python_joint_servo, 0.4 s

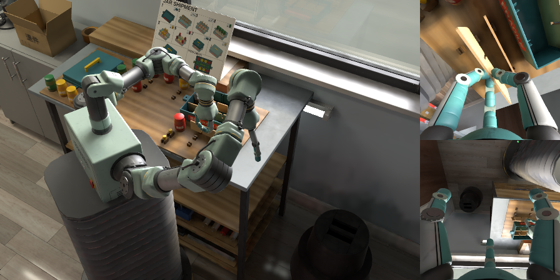R joints -23 132 55 96 -97 134 81, 377 -320 1274, 0 0 -100, 0 100 0, 142, tips 0 -82 147, 71 41 147, -71 41 147. L joints 91 21 -86 104 -126 116 69, 463 51 977, 0 0 -100, 91 42 0, 0, tips 0 10 145, 5 -3 145, -5 -3 146. Torso joints 358. Base. Camera -235 -1147 2340, 36 60 -72, 85 -53 -2
right.servo_j([-0.398, 2.300, 0.963, 1.680, -1.698, 2.336, 1.413])
right.gripper.move(0.142)
right.move_thumb(0.000, -0.082, 0.147)
right.move_index(0.071, 0.041, 0.147)
right.move_middle(-0.071, 0.041, 0.147)
left.servo_j([1.596, 0.375, -1.498, 1.808, -2.205, 2.018, 1.202])
left.gripper.move(0.000)
left.move_thumb(0.000, 0.010, 0.145)
left.move_index(0.005, -0.003, 0.145)
left.move_middle(-0.005, -0.003, 0.146)
torso.move(0.358)
base.move(0.000, 0.000, 0.000)

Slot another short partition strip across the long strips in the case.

left.servo_j([1.695, 0.447, -1.543, 1.700, -2.087, 1.989, 0.598])
left.gripper.move(0.034)
left.move_thumb(0.000, -0.016, 0.127)
left.move_index(-0.026, 0.015, 0.116)
left.move_middle(0.026, 0.015, 0.115)
